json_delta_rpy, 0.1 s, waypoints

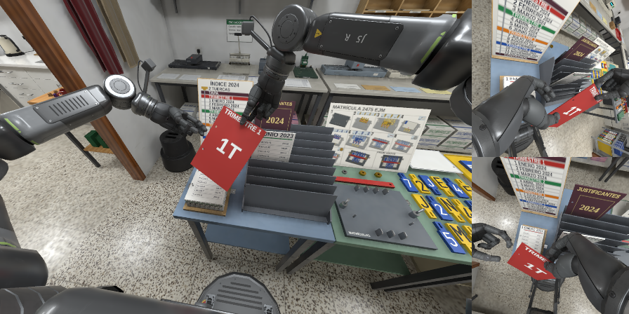R 461 45 354, -51 48 -71, 76 -14 -64, 0, tips 15 41 124, 24 53 125, 7 53 125, -10 42 56, -22 42 51. L 455 184 312, -41 -87 -29, -78 16 61, 33, tips 15 -23 124, 24 -71 125, 6 -71 125, -10 -41 66, -22 -40 59. Base. Head 8 45. Camera 74 13 600, 70 10 -71, 14 -99 0

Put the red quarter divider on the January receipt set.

{"right": {"position": {"x": 0.3, "y": 0.7, "z": -0.8}, "rotation": {"roll": -0.4, "pitch": -0.3, "yaw": 0.0}, "thumb": {"thumb_x": 2.1, "thumb_y": 19.5, "thumb_z": -8.2}, "index": {"index_x": -2.2, "index_y": -8.5, "index_z": -3.6}, "middle": {"middle_x": -1.8, "middle_y": -9.8, "middle_z": -4.9}, "ring": {"ring_x": -0.2, "ring_y": -0.9, "ring_z": 1.1}, "little": {"little_x": 0.7, "little_y": -0.8, "little_z": 0.4}}, "left": {"position": {"x": -5.0, "y": -13.6, "z": -3.9}, "rotation": {"roll": 0.2, "pitch": 0.3, "yaw": 0.3}, "grip": 0.26, "thumb": {"thumb_x": 0.0, "thumb_y": -5.0, "thumb_z": 0.0}, "index": {"index_x": 0.0, "index_y": 5.0, "index_z": 0.0}, "middle": {"middle_x": 0.0, "middle_y": 4.0, "middle_z": 0.0}, "ring": {"ring_x": 0.0, "ring_y": 0.0, "ring_z": 0.1}, "little": {"little_x": 0.0, "little_y": -0.1, "little_z": 0.0}}, "base": {"forward": 0.4, "left": -0.6, "turn_left": 0.0}, "head": {"pan": -0.4, "tilt": 0.0}}
